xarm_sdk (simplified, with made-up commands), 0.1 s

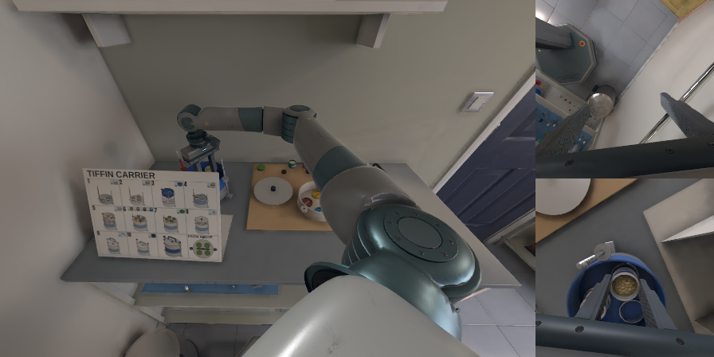R 680 -276 970, -1 0 -100, -13 99 0, 49. L 199 554 1193, 0 0 -100, 0 100 0, 128. Base. Head -45 41. Camera 114 -58 1463, 53 -53 -66, -70 -71 0
right.set_servo_cartesian([680.5, -276.2, 969.6, -180.0, -0.3, -172.8])
right.set_gripper_position(325)
left.set_servo_cartesian([198.8, 554.4, 1193.2, -179.9, -0.1, -179.9])
left.set_gripper_position(850)
base.move(0.0, 0.0, 0.0)
head.move(-44.6, 41.4)

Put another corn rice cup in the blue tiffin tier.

right.set_servo_cartesian([680.1, -275.6, 951.7, -180.0, -0.2, -172.8])
right.set_gripper_position(308)
left.set_servo_cartesian([198.4, 554.6, 1193.2, -180.0, 0.0, -179.9])
base.move(-0.1, -0.2, 0.0)
